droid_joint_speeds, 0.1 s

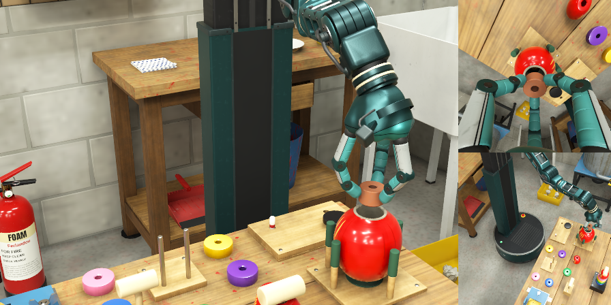R joints 13 47 50 20 -62 148, 671 -104 172, 0 0 -100, -97 -26 1, 33, tips 0 -24 152, 22 12 152, -22 13 152. Torso joints 778. Base. Camera 1359 -576 604, -86 30 -42, 34 94 -2

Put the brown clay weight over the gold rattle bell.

[0.00, 0.01, -0.04, 0.00, 0.03, -0.01, 0.88, 0.000, 0.000, 0.000, 0.000, 0.000, 0.000, 0.000, 0.000, 0.000, 0.000, 0.000, 0.000, 0.00]
